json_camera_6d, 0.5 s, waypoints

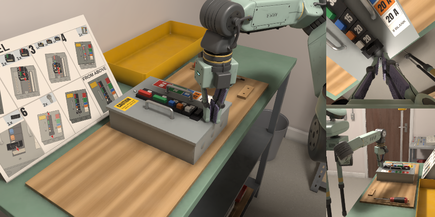R 120 14 766, 0 83 56, 96 -15 22, 8. Base. Camera 548, 0 -83 -56
{"arm": {"position": [0.120, 0.014, 0.766], "rotation": [-0.267, -0.542, 0.797, 0.964, -0.146, 0.223], "gripper": 0.008}, "base": [0.000, 0.000, 0.000]}

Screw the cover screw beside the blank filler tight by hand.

{"arm": {"position": [0.121, 0.013, 0.767], "rotation": [-0.530, -0.477, 0.701, 0.848, -0.296, 0.440], "gripper": 0.014}, "base": [0.000, 0.000, 0.000]}
